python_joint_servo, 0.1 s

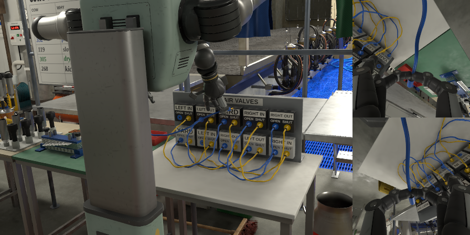R joints 109 9 -122 132 -71 -20 162, 406 -90 304, 35 -10 -93, 63 76 16, 0, tips 0 -10 129, 23 77 145, 0 7 132, -23 77 145. L joints 93 76 -106 139 -73 -28 103, 411 325 312, 34 4 -94, -64 74 -20, 0, tips 0 10 128, 23 -78 145, 0 -5 131, -23 -78 145. Torso joints 923. Base. Camera -842 -633 668, 83 49 -27, 50 -87 -6
right.servo_j([1.902, 0.154, -2.134, 2.312, -1.247, -0.348, 2.820])
right.gripper.move(0.000)
right.move_thumb(0.000, -0.010, 0.129)
right.move_index(0.023, 0.077, 0.145)
right.move_middle(0.000, 0.007, 0.132)
right.move_ring(-0.023, 0.077, 0.145)
left.servo_j([1.627, 1.320, -1.846, 2.430, -1.275, -0.485, 1.790])
left.gripper.move(0.000)
left.move_thumb(0.000, 0.010, 0.128)
left.move_index(0.023, -0.078, 0.145)
left.move_middle(0.000, -0.005, 0.131)
left.move_ring(-0.023, -0.078, 0.145)
torso.move(0.923)
base.move(0.000, 0.000, 0.000)

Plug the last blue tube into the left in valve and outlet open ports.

right.servo_j([1.950, 0.165, -2.082, 2.320, -1.228, -0.310, 2.730])
right.move_thumb(0.000, 0.012, 0.110)
right.move_index(0.023, 0.078, 0.145)
right.move_middle(0.000, -0.029, 0.096)
left.servo_j([1.677, 1.379, -1.806, 2.435, -1.273, -0.387, 1.657])
left.move_thumb(0.000, -0.013, 0.110)
left.move_index(0.023, -0.077, 0.146)
left.move_middle(0.000, 0.028, 0.097)
left.move_ring(-0.023, -0.077, 0.146)
